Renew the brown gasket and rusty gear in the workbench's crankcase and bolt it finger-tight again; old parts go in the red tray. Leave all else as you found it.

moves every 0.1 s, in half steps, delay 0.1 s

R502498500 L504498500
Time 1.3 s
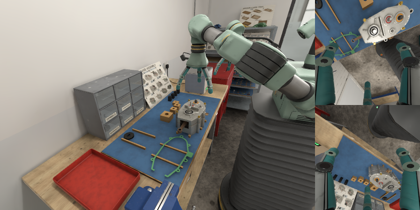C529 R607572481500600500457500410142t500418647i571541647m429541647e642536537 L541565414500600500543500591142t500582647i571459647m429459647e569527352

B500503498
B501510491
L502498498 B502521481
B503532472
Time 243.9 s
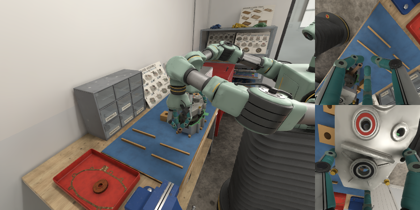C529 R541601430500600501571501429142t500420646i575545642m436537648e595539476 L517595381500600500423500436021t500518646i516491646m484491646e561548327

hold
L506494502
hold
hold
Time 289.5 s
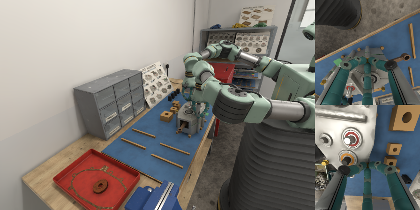C529 R546609470500600499456501590006t500489647i510506647m491505646e607541505 L550609419500600500447500415005t500511647i509494647m491495646e555557350

R502498500500646500500i492494495 L502498500500648500500
R502498500500644500500 L502500500500648500500t500495498i492507495m507503497
R502498500500644500500 L502500498502648500500
R502498500500644500500 L502500498502648500500
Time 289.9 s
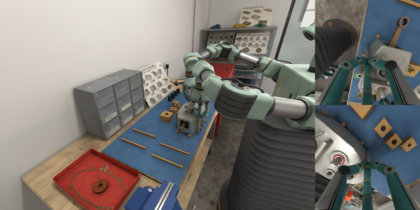C529 R546609470500600500539500592005t500489647i510505647m491505646e607542506 L550609419500600500401500486004t500510646i509494647m491495646e556552350

R502498500500646500500 L502500498500648500500
R502500500500644500500i494496497 L502500500500648500500
R502500500502644498500t500505498i496498498m506496497 L502500500500648500500
R502504500500644498500i495499498m505497497 L500502500500648500500i495508496m508500496
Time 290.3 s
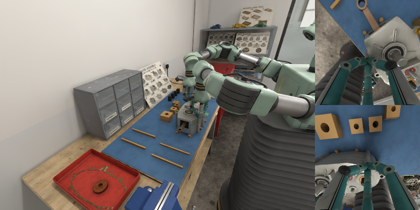C529 R546609470500600499595500531000t500492645i508503645m493505646e607543506 L550609419500600500426500567004t500511647i507494647m491497646e557548349

R502504500500646498500t500504499i494498497m505496497 L500504500500648500500t500495498i494505497m505502497
R502506500500646500500 L500504500500648500500
R502506500500644498500t500504498i494497497m505496497 L502504502500648500500t500495497i494505496m506502497
R502506500500644498500t500504498i493497497 L502506500500648500500
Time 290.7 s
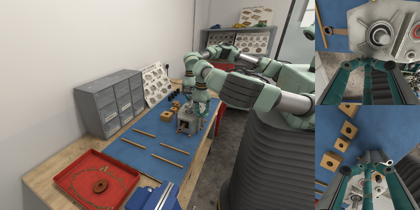C529 R546608470500600499586500449000t500493645i507503645m494505645e607544507 L550608419500600500503500600000t500508646i505495645m492497645e558545350

R502506500500644498500 L504506500500648500500
R502506500500644498500 L504506500500648500500
R502506500500644498500 L504504500500648500500
R502506500500644498500 L502504500500648500500
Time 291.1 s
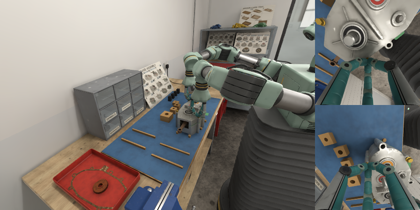C529 R546608470500600499508499400000t500493645i507503645m494505645e606546507 L550608419499600500585500553000t500507645i505495645m492497645e559541350

R504506500502646498500 L502506500498648500500
R504506500502646500500 L504506498498648500500i494505497
R502506500500644500500 L504504498498648500500m506503497
R502506500500636500500 L502504498500640500500
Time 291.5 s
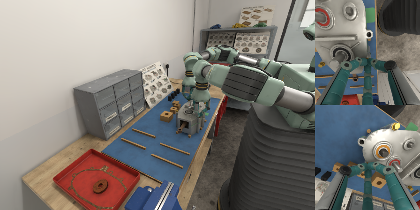C529 R546608470500600500438500422000t500493645i507503645m494505645e606548508 L550608420499600500598501479000t500507645i505496645m493497645e560540350

R502506500500598498500 L502506498500600498500
hold
L502506498498516500500
R502506500500502500500
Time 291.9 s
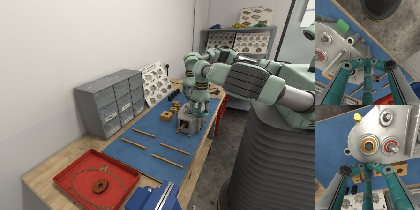C529 R546608470500600500403500474000t500493645i507503645m494505645e606550508 L550608420500600501565501424000t500507645i505495645m493497645e560539350

hold
hold
R502504500 L502504496
R502502500t500500499i497500498m501498498 L502502496t500500499i499503498m503501498
Rt500494500i504503500m495502500 Lt500507501i506499500m496497500
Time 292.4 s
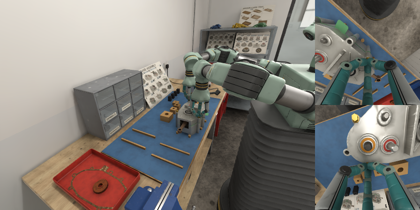C529 R546608470500600499403500475000t500493645i507503645m494505645e606550508 L550608420499600500564501423000t500507645i505495645m493497645e560539351

R504500500500496500500t500489501i508506501m491504501 L504500498t500511502i510496501m492495501
R504488500500488500500i509507502m491504502 L504488498500488500500t500510502i511496502m492495502
R504470498500472500500 L506472498500474500500i511496502
R504446498500448500500i503502501m497502501 L504446500500446500500i504498501m497498501
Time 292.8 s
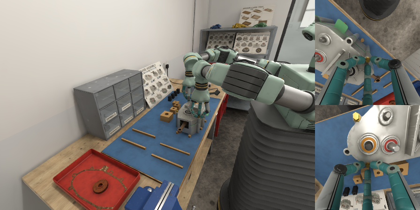C529 R546607471500600499405500470019t500482646i515509646m485508646e606549508 L550607419500600500568500427019t500518647i515491646m485492646e561538350

R506432496500422500500 L502434500500422500500
R510440495500396500500 L496440504500398500500i499500500
R515458491500378500500 L490460507500382500500
R517482489500368500500 L483480509500370500500
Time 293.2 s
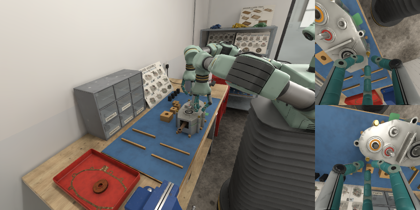C529 R547598470500600500427500431021t500482646i516510647m484509647e607543507 L549598420500600500593500463022t500519647i517490647m484491647e562534350

R517492487500364502500 L481492511500364500500
R519496489500362502500 L479496511500364500500
R521496487500362500500 L481498513500364500500
R523498487500362500500 L481498513500364500500
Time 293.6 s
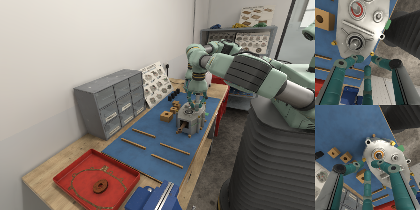C529 R549597468500600500499500400021t500482646i516510647m484509647e609539506 L546597422500600500591500541022t500519647i516491647m484491647e562534353

R523498487500362500500 L483498511500362500500
R521498487500362500500 L481498511500362500500
R519498487500360500500 L481498511500364502500
R519498487500360500500 L481498511500364502500
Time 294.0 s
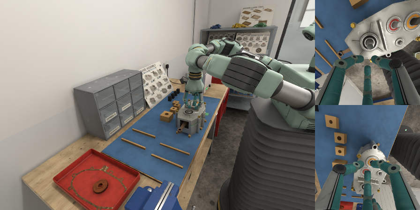C529 R553597466500600500579500439021t500482646i516510647m484509647e610537507 L542597424500600500524500597022t500519647i516491647m484491647e561536356

R521498487498362500500 L481498511500364500500
R521496487498362500500 L481498511500364500500
R521496487500362500500 L481498511500364500500e493522524
R521496487500362502500 L483498511500364500500
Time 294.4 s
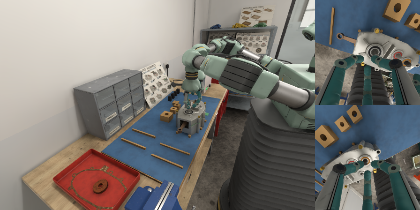C529 R556597464501600500600499506021t500482646i516510647m484509647e611536507 L538597426500600500455500589022t500519647i516491647m484491647e561537358

R521498485500362502500 L483498511500362500500
R521498485498362500500 L481498511500362500500
R521498487500360500500 L481498511498362500500
R521498487500362500500 L481498511500364500500
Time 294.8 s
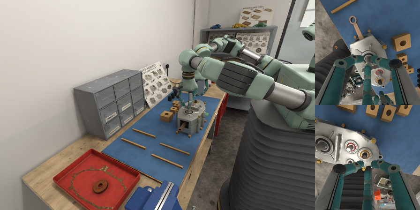C529 R559597462500600500564500577021t500482646i516510647m484509647e612534508 L535597428500600500404500529022t500519647i516491647m484491647e560540361

R521498487500362500500 L481498513500364500500
R519498487500362500500 L481498511500364502500
R519498487500362500500 L481498511498364500500
R519498487498362500500 L481498511498364500500
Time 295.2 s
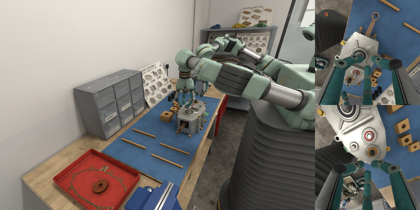C529 R562597460500600500487500599021t500482646i516510647m484509647e613533508 L531597430500600500413500451021t500519647i516491647m484491647e560542365

R521496487498362500500 L483498511500364500500
R521496487498360500500 L481498511500364500500
R521496487500362500500 L483498511500364500500
R519498487500368500500 L481496511500362500500
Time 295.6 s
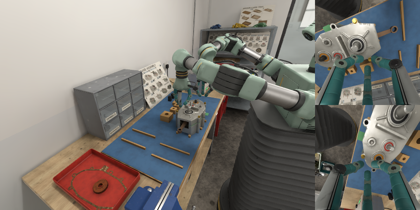C529 R565597457500600500413501550021t500482646i516510647m484509647e614532508 L527597433500600500485500401021t500519647i516491647m484491647e560545370

R517498489500382500500 L481496511500364502500
R515498491500408500500 L483498511500370502500
R510498493500436500500 L485498509500384500500
R506498496500466500500 L490498505500410500500
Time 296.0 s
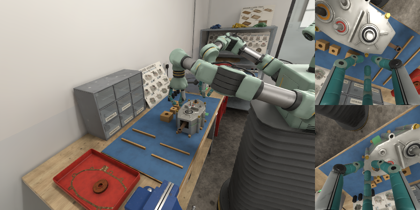C529 R567597456500600500400500496021t500482646i516510647m484509647e615531508 L524597435500600500552500414022t500519647i516491647m484491647e560546373

L494498504500438500500
L498498500500466500500
hold
hold
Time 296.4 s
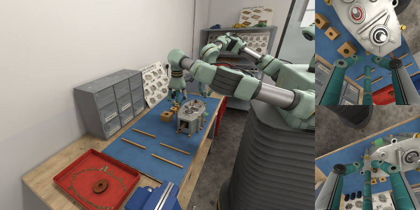C529 R568597456501600500401501486021t500482646i516510647m484509647e615531508 L522597435500600500579500439021t500519647i516491647m484491647e560547376

hold
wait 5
R504504498 L504506496
R504514498 L504516496
R504532498500500502500 L504532496
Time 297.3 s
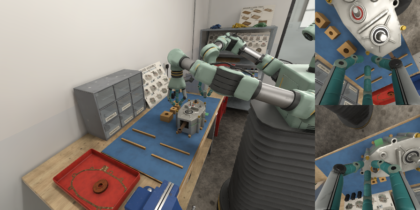C529 R568597456501600500401501486021t500482646i516510647m484509647e615531508 L522597435500600500579500439021t500519647i516491647m484491647e560547376

R502544500 L504544498500500502500
R502546500 L504546498
R502540500 L504540498
R504530498 L504530498
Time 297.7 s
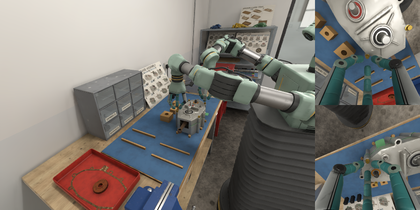C529 R568604456500600500401500486021t500482646i516510647m484509647e613535509 L522604435500600500579500439021t500519647i516491647m484491647e558551374

R504524498 L504522498e494530506
L504514498e496522506
L502506498
R502500498
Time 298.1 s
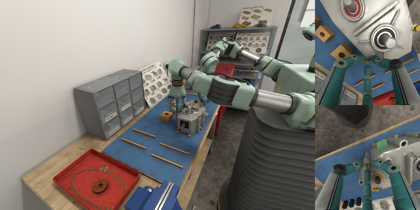C529 R568609456500600500401500486021t500482646i516510647m484509647e612538510 L523609435499600500579500439021t500519647i516491647m484491647e557556373

hold
hold
Rt500504500i496498500m503498500 Lt500496500i496502500m504502500
Ri496497500m504497500 Lt500495500m505502500
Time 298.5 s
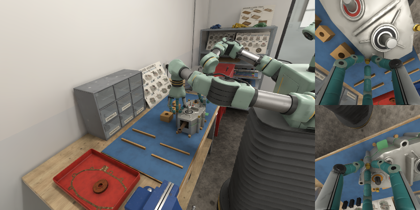C529 R568609456500600500401500486021t500482646i516510647m484509647e612538510 L522609435499600500579500439021t500519647i516491647m484491647e557556373

Rt500505500i495497500m504497500 Lt500495500i496503500m505502500
Rt500505500i495497500m505497500 Lt500495500i495503500m505503500
Rt500504500i495497500m505498500 Lt500495500m505503500
Ri499500499m505497500 Lt500495500i495503500m505503500
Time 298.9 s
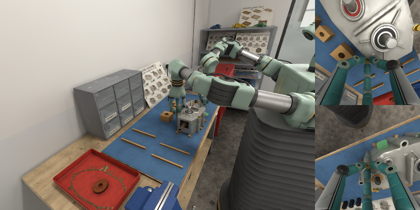C529 R568609456500600500401500486010t500488647i512507647m489506647e612538510 L522609435499600500579500439009t500513647i511494647m489494647e557556373

Rt500501499i497498498m502499499 Lt500499499i498501499m502501499
Rt500505498i493495496m506497496 Lt500496497i494504496m506504496
R502498500500508500500t500504498i493496497m504498497 L502500498500508500500t500495497i493504496
R502498498500548500500i494496497 L504498498500550500500i494504496
R502496498500594500500 L504498498500598500500
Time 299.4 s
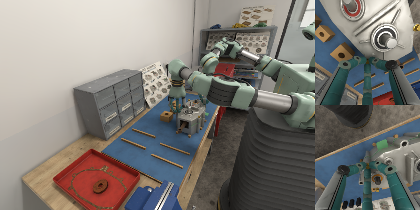C529 R568609456500600500401500487007t500488647i511506647m491505647e612538510 L522609435499600500578500438007t500512647i510494647m491495647e557556373

R502498498500630500500 L504498498500636500500m506503497
R502498500500642500500m504497498 L502498498500648500500
R502498500500646500500t500504498i494498497 L502496498500652500500
R502498500500646500500i493499497m504496497 L502496498500652500500
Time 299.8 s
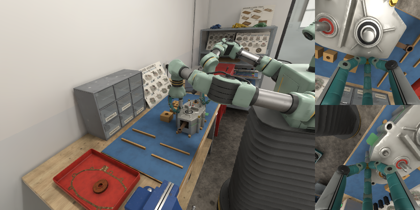C529 R568609456500600500412500548007t500488647i511505647m491506646e612539510 L522609435500600500524500403006t500511647i510494646m491495647e558554373

R502498500500648500500t500505498 L504496498500652500500
R502498500500648500500 L504498498500652500500
R500498500500648500500m503496498 L504496498500652500500
R500498500500646500500 L502498498500652500500
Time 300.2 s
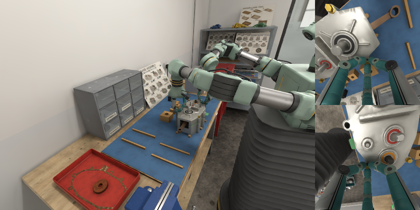C529 R568609456500600500480500598006t500488647i510505646m491505646e611541511 L523609435500600500439500421006t500511647i510494646m491495647e558551374

R500498500500646500500 L502496498500652500500
R502498500500646500500i496499498m505496497 L502496498500652500500
R502498500500648500500 L502496498500652502500
R502498500500648500500e496510500 L502498498500652502500
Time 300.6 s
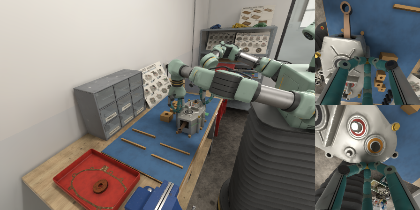C529 R568609456500600499562500579006t500488647i509505646m490505647e611543512 L523609435500600500400500499006t500511647i510494646m491495647e559550374

R502498500500648500500 L502496498500652500500
R502496500500646500500 L502496498500652500500
R502498500500646500500 L502496498500650500500
R500498500500646500500 L502496498502652500500i496504498
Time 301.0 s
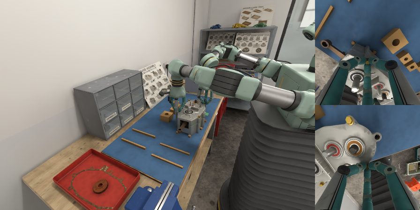C529 R568609456500600499600500493006t500489647i509506646m490506647e610546512 L523609435500600500445500584006t500511647i510494646m490495647e559548375

R500498500500648500500 L502496498500652500500
R502498500500648498500 L502496498500652500500
R502498500500648498500 L502496500500652500500
R502496500500646500500 L502498498500652500500
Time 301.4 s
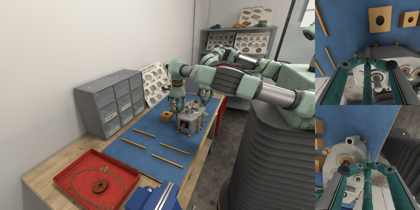C529 R568609456499600500567500426006t500490646i509506646m490506647e610548513 L523609435500600500521500598007t500511647i510494647m490495647e560547375

R502496500500646500500 L502498498500652500500
R502496500500646500500i496497498m505493496 L502496498500652500500
R502498500500646500500t500504498 L502496500500652500500
R502498500500640500500 L502496500500644500500
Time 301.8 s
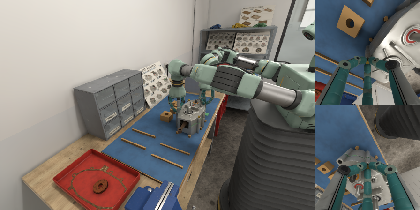C529 R568609456500600500488500401006t500490646i510506647m490506647e609552513 L522609435500600500589500545007t500512647i510495647m491495647e560546375

R502498500500600500500m505495497 L504496500500602500500
Ri494498498 L504496500500554500500
hold
R502496500500502500500
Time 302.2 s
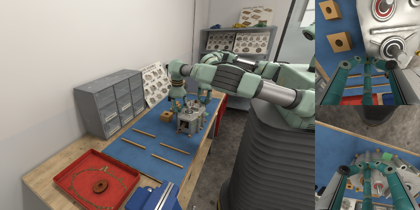C529 R568609456500600500430500429006t500490646i511506647m491505646e608556514 L522609435500600500598500479007t500512647i510495647m491495647e560545375

hold
hold
hold
R502498500500490500500t500502499i497499499m503498499 L504496498500492500500t500498499i498502499m504501498
R502498500500476500500t500499500i499500500m500500501 L504496498500478500500t500501500i500500501m501500500
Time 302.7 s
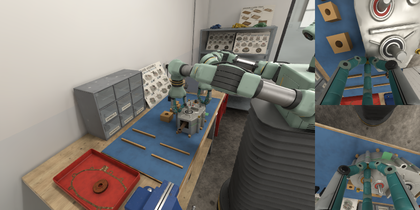C529 R568609456500600500429500429006t500490646i511506647m491505646e608556514 L522609435500600500598500479007t500512647i510495647m491495647e560545375

R502498500500436500500t500498500i501501500m499501500 L504496498500436500500t500502500i501499500m499499500
R502498500500394500500t500497500i503501500m497501500 L502498500500396500500t500503500i502499500m497499500
R502498498500364502500t500496500i504502499m496502499 L502498498500364500500t500504500i503498499m496499499
R502498498500352502500t500494500i505502499m495503500 L502498498500354500500t500505500i505497500m494497500
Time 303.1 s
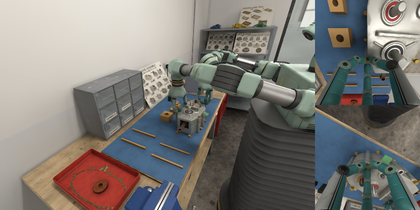C529 R568609456500600500454500411010t500488646i512508648m489506647e608554513 L522609435500600500600500509010t500514647i511494647m489493647e560545375

R504498498500350502500 L504498498500350502500i504497500m496497500
R502496498502350500500i502501500 L504498498500350502500i503498500m497498500e498514502
R502496498502350500500 L504498498500350502500
R502496498502350500500i499500500m499501500 L502498496502352500500
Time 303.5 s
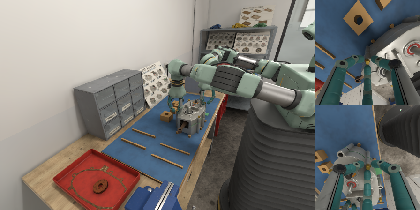C529 R568609456500600499538500408020t500482646i517510647m485508647e609550513 L522609436499600500557501582020t500518647i516491647m484491647e560546375

R502498498500350500500 L502498496500352500500
R502498498500348500500 L502498498500352500500
R502498498500350500500 L504498498500350500500
R502496500500350502500 L504498498500350500500
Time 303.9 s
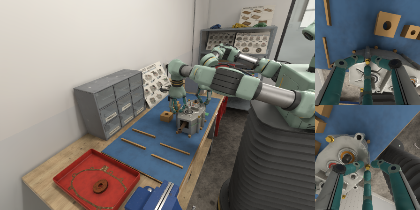C529 R568609456500600500596500472021t500482646i516510647m484509647e610546512 L522609435500600500474500596021t500519647i516491647m484491647e560547375

R502496498500350502500 L504498498500350500500
R504498498500350500500 L504498498500352500500
R502498498500350500500 L502498498500352500500
R502498500500350500500 L502498498500352500500e496522504
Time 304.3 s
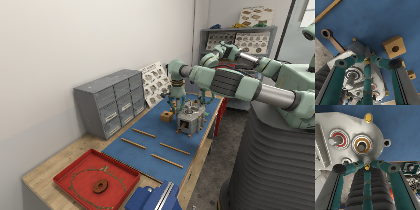C529 R568609456500600500576500565021t500482646i516510647m484509647e611542511 L523609435500600500405500531021t500519647i516491647m484491647e559549374

R502498500500348502500 L502498498500350500500
R502498498500348502500 L504498498500350500500
R504496498500350500500 L504496498500350500500
R502496498502350500500 L504498498500352500500
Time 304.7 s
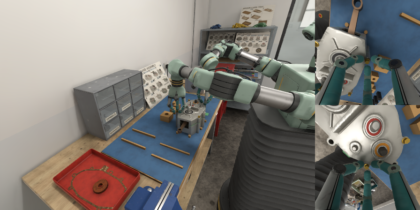C529 R568609456500600500508500600021t500482646i516510647m484509647e611541511 L522609435500600500410500455021t500519647i516491647m484491647e558551374

R502496498502350500500 L502498498500352500500
R502498498500350500500 L502498498500350500500
R502498498500350500500 L502496498500350500500
R502498500500350500500 L502498498500350500500
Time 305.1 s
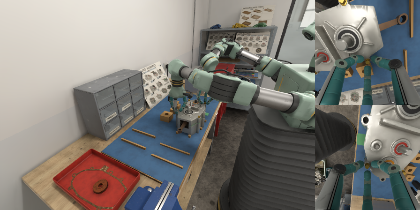C529 R568609456500600500420500561021t500482646i516510647m484509647e612538510 L522609435500600500488500401021t500519647i516491647m484491647e558553374

R502498498500350500500 L504498498500352500500
R502498498500358500500 L504498498500360500500
R502498498500398500500 L504498498500400500500
L502498496500446500500
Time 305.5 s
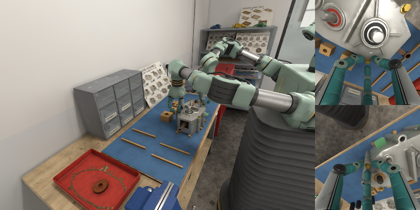C529 R568609456500600500401500488021t500482646i516510647m484509647e612537509 L523609436500600500560500420021t500519647i516491647m484491647e557555374

hold
hold
R502496498500500500500
hold
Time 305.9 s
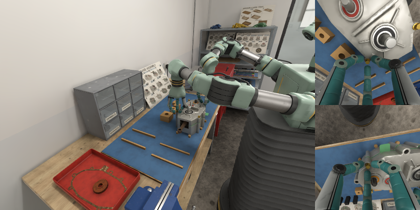C529 R568609456500600500406500466021t500482646i516510647m484509647e612537509 L522609435500600500577500436021t500519647i516491647m484491647e557555373

hold
Rt500504500i496497500m504498500 Lt500495500i496502500m504502500
Rt500505500 Lt500494500i495503500m505503500
Ri495497500m504498500 Lt500494500
Rt500505500i495497500m505497500 Lt500494500i495503500m505503500
Rt500505500i497498500 Li495503500m505503500
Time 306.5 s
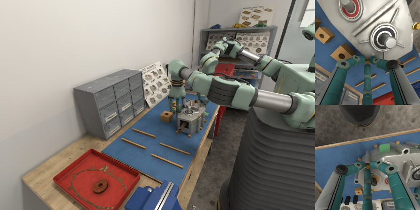C529 R568609456500600500406500466013t500486646i513507647m487507647e612537509 L522609435500600500577500436012t500513647i512493647m487493647e557555373

Rt500503500i500500499m505497500 Lt500500499i497502499m505503499
Rt500499500m503498500 Lt500496498i496502498m504502498
R502500500t500504498i493496497m505497497 Lt500493496i493504495m506504495
R502500498500508500500i492495497 L504498498500508500500i493504496m506503496
